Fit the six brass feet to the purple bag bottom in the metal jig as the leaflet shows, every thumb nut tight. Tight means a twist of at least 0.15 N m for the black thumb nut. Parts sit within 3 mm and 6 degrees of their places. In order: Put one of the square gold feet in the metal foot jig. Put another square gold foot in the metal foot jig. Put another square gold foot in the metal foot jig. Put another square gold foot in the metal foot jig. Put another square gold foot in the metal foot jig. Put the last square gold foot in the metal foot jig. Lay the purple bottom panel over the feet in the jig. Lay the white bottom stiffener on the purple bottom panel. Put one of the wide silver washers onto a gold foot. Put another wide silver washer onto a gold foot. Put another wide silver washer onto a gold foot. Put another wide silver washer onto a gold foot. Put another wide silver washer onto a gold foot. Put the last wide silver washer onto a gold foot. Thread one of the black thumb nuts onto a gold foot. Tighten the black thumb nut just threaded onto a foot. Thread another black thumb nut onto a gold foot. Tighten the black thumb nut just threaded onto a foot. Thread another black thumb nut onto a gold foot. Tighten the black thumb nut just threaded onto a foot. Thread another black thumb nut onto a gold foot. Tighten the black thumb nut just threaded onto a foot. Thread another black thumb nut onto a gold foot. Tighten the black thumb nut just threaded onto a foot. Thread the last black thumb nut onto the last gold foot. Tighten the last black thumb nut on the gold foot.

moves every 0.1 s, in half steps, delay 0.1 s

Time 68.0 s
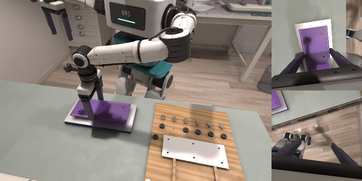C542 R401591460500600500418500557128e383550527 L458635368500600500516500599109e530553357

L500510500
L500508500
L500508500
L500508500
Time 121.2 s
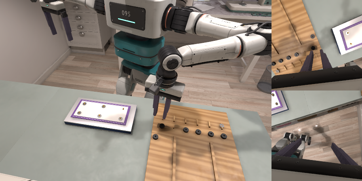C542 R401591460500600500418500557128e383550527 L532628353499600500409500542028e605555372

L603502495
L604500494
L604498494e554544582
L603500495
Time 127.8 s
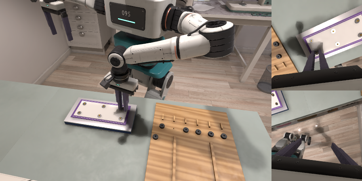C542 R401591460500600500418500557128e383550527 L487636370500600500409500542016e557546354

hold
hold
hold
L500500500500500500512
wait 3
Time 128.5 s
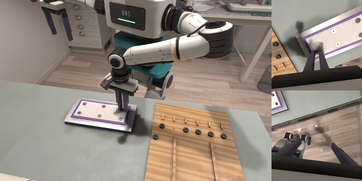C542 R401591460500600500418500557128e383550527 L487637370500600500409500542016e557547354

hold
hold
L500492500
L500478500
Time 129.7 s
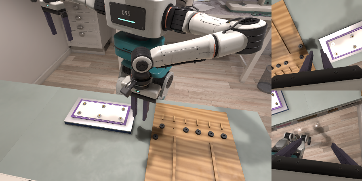C542 R401591460500600500418500557128e383550527 L508628350500600500409500542031e579546358

L564510440
L553520452
L532528468
L514528486
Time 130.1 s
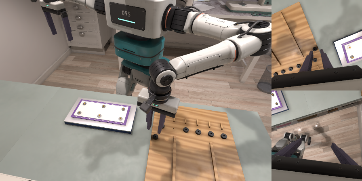C542 R401591460500600500418500557128e383550527 L521631338500600500409500542031e590549362

L503520496
L500508500
hold
hold
hold
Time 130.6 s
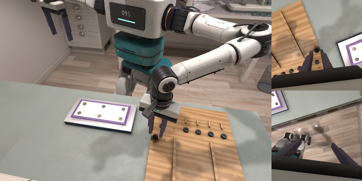C542 R401591460500600500418500557128e383550527 L522635337500600500409500541031e590551362

L500510500
L500520500
L500528500
L500528500
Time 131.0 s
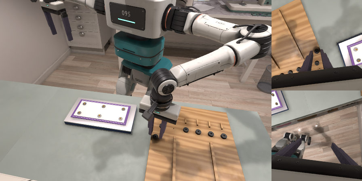C542 R401591460500600500418500557128e383550527 L522638337500600500409500542031e590552362

L500520500
L500512500
L500506500
hold
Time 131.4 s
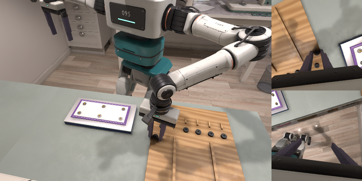C542 R401591460500600500418500557128e383550527 L522642337500600500409500541031e589553362

hold
L500500500500500500469
hold
hold
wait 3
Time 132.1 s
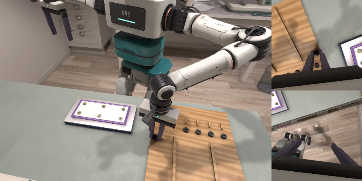C542 R401591460500600500418500557128e383550527 L522642337500600500409500542021e589553362

L500496500
L500482500
L498466502500498500500
L485450506500486500500
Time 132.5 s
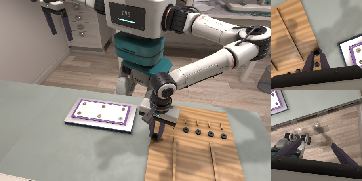C542 R401591460500600500418500557128e383550527 L522639337500600500409500541021e590553362

L468444510502472500500
L445456517500466500500e460472485
L428474523500464498500e440470478
L418488525500464500500
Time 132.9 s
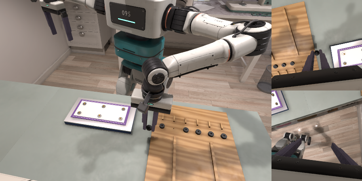C542 R401590460500600500418500557128e383550527 L510629341500600500402501518021e581547359

L416498525500464502500
L418502527500464502500
L416500527500464500500
L416500527500464500500
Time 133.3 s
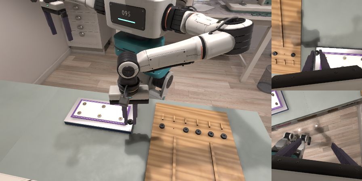C542 R401591460500600500418500557128e383550527 L494628346500600500400500493021e569545356

L418500527500464502500e422492496
L418500525500464502500e421488502
L416500525500464502500
L416500525500464502500
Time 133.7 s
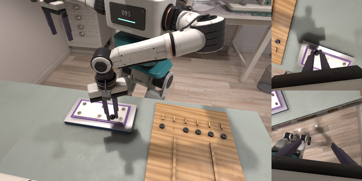C542 R401591460500600500418500557128e383550527 L473628353500600500407500462021e546543355

L418498527500464500500
L418500527500464500500
L418502525500464502500
L416502525500464502500
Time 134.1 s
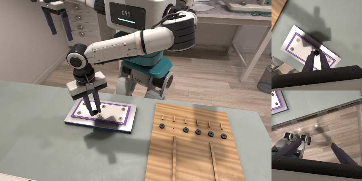C542 R401591460500600500418500557128e383550527 L457628358501600500420501441021e532544358

L420504526500466502500
L433510521498470502500
L450516516498476502500
L473522508
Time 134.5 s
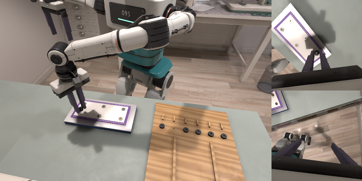C542 R401591460500600500418500557128e383550527 L440631364500600500438500421021e513547366

L490522503
hold
L500504500500500500500
hold
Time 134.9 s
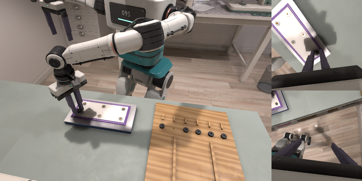C542 R401591460500600500418500557128e383550527 L438634364500600500439500421021e511549367

hold
L500504500
L500508500
L500508500
L500508500
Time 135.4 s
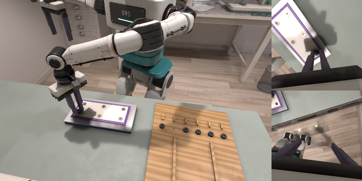C542 R401591460500600500418500557128e383550527 L438635364500600500439500421021e511550367

hold
hold
hold
L500500500500546500500
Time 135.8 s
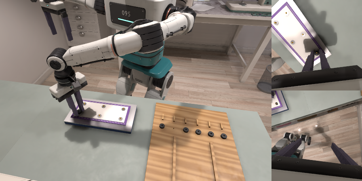C542 R401591460500600500418500557128e383550527 L438635364500600500439500421021e511550367

L500500500500592500500
L500500500500606500500
L500500498500606502500
L500500498500608502500
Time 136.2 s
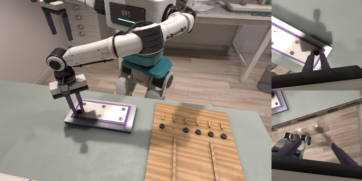C542 R401591460500600500418500557128e383550527 L438636364500600500403500474021e512552366

L500500500500608500500
L500500500500608500500
L500500500500608500500
L500500500500608500500
